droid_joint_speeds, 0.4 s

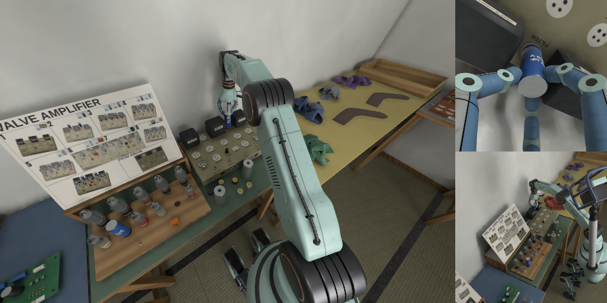R joints 17 43 47 4 80 -111, 607 -178 146, 0 2 -100, -7 100 2, 27, tips 0 -20 145, 19 12 146, -19 12 146. Torso joints 185. Base. Camera 42 170 629, 55 -34 -77, -52 -85 0

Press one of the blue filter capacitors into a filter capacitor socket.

[0.00, 0.00, -0.01, 0.00, -0.01, 0.00, 0.80, 0.000, 0.002, -0.002, 0.002, 0.001, 0.006, -0.001, -0.004, 0.001, 0.000, 0.000, 0.000, 0.000]
